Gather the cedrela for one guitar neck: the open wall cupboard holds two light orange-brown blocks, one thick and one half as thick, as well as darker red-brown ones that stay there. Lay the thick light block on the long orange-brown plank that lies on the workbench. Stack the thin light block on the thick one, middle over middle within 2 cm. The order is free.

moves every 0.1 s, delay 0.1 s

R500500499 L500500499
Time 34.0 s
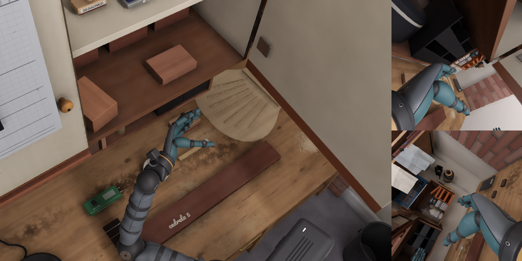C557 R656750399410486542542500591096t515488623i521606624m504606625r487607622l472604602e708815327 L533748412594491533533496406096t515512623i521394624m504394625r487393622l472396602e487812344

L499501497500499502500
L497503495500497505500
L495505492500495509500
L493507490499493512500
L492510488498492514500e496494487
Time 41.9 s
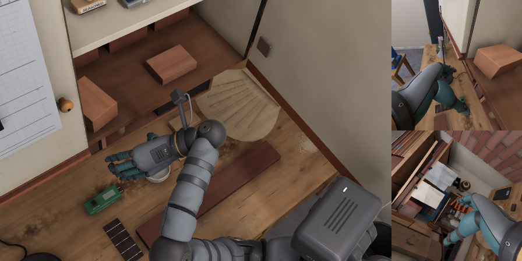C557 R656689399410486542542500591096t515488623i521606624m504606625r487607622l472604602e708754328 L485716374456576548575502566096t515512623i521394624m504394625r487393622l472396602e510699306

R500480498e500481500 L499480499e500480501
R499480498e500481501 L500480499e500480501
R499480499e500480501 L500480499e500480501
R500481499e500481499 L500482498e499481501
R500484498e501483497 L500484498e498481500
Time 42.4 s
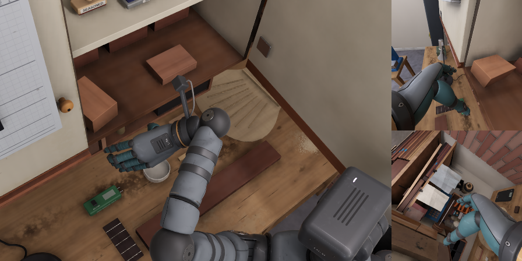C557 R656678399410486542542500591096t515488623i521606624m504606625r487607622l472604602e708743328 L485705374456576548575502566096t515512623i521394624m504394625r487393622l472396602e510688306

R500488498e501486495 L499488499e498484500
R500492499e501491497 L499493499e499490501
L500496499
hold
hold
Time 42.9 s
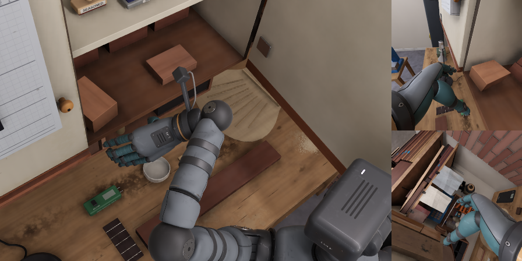C557 R657672399410486542542500591096t515488623i521606624m504606625r487607622l472604602e708737327 L485700374456576548575502566096t515512623i521394624m504394625r487393622l472396602e509681306

hold
L493499504500496502500
L486499510499493504500
L482500516498492505500
L481499518498491505500
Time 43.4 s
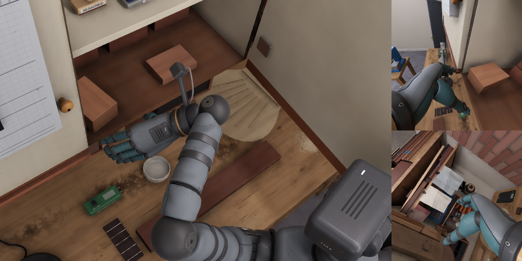C557 R657672398410486542542500591096t515488623i521606624m504606625r487607622l472604602e708737327 L481699377450575544570505571096t515512623i521394624m504394625r487393622l472396602e510678313

L481499517498491503500
L482499516498493502500
L484499514499495502500
L486499513499496501500
L488499512499497501500
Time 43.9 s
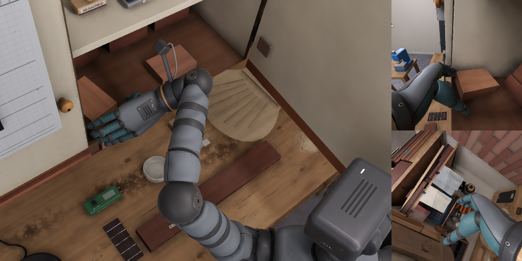C557 R657672399410486542542500591096t515488623i521606624m504606625r487607622l472604602e708737327 L473699386441573534560511579096t515512623i521394624m504394625r487393622l472396602e512677325

L489500511
L491500510499499500500
L492500508
L494499506
R500499498 L495499504i500501501
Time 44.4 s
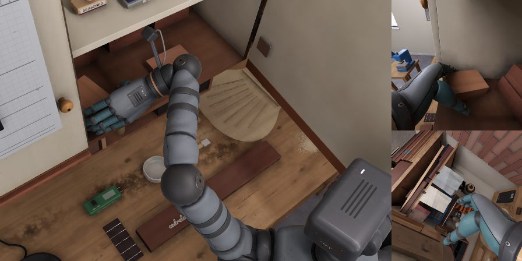C557 R656672399410486542542500591096t515488623i521606624m504606625r487607622l472604602e708737327 L466699393440574530556513581096t515512623i521393624m504394625r487393622l472396602e513677334

L497500502
Li500502501
hold
L500500499500500499500t500498501m500503500r500503500l500502501
Lt500492501i499500500m500508500r500509500l500506503
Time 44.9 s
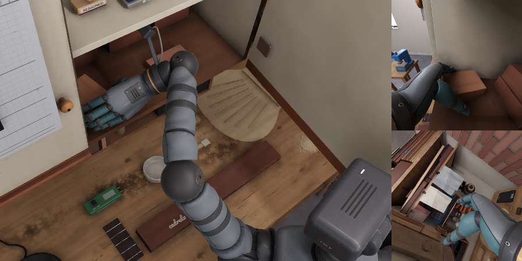C557 R656672399410486542542500591096t515488623i521606624m504606625r487607622l472604602e708737327 L465699395440574530557513581096t515512623i521395624m504394625r487393622l472396602e513678335

Lt500488501i500499500m500512500r500512500l500508504
Lt500487501m500512500r500512500
Lm500499500r500497500l500505502
Lt500500501i500501500m500499500r500501500l500501500
Lt500492502i500509503m500505500r500502500
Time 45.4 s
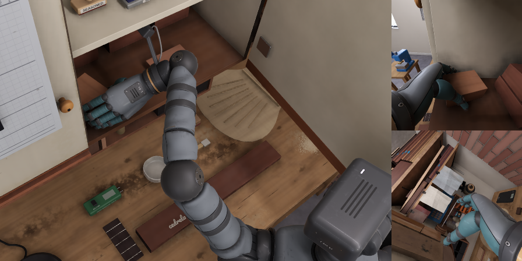C557 R656672399410486542542500591096t515488623i521606624m504606625r487607622l472604602e708737327 L465699395440574530557513581086t515500626i521395625m504404625r487404622l472404607e513678335

Lt501475501i499517504m500511500l500499500
Lt501477501i499513503r500504500
Lt501480499i499511502m500507500r500504500l501501501
L500500498t500480499i499512502m500508500
Lt500478499i500512502r500502500
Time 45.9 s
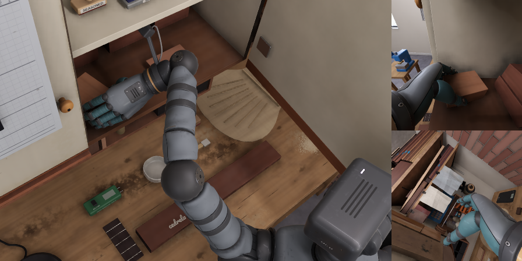C557 R657672399410486542542500591096t515488623i521606624m504606625r487607622l472604602e708737327 L466699395440574530557513581073t516493627i521403627m504407625r487407621l472404607e513678335

L500499497t500476498i500513501m500508499
L501495497t501474498i500513502m500509499l500501500
L504489496t501473497r500504500
L507487494t502471496i499513501m501510499r500505500l500501501
L509489493t502470496i499515501r500504500
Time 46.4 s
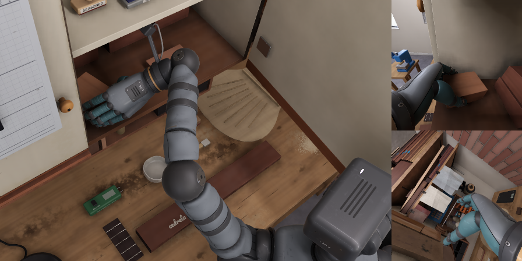C557 R656672399410486542542500591096t515488623i521606624m504606625r487607622l472604602e708737327 L466696394440574530557513581072t515493627i521404627m503408625r487408621l473406607e514677335

L507494495t502468496i499516501m501511499
Lt502466495m500512499r500505500l500501501
L500499498t502465494i500515500
Lt502463494i500516500m501513499r500506500
L501499498
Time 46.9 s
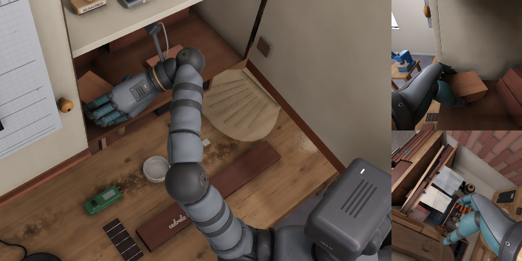C557 R656672399410486542542500591096t515488623i521606624m504606625r487607622l472604602e708737327 L468694392440574530557513581070t516493626i520408627m503409625r487409621l473408608e515676334

L506497494501504500500
L512493490502508499500t501463494r501504501
L517490485502511498500
L522490482502514498500r501506500
L524490482502516498500i500515501m500513499r500505500
